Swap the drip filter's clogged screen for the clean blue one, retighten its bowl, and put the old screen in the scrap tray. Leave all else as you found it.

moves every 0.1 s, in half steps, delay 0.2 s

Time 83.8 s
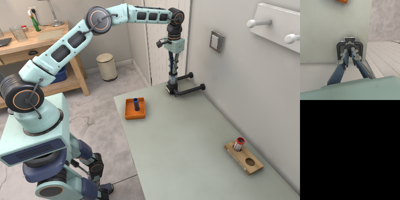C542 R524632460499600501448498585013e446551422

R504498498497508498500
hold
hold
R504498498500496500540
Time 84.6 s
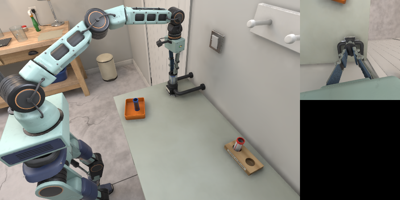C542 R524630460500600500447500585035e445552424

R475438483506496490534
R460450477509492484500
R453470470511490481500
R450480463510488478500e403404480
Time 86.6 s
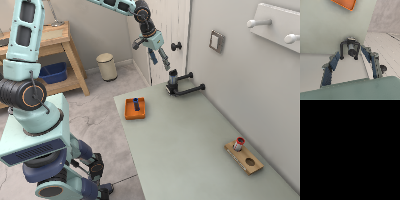C542 R506614447525595517436503577083e411513413

done
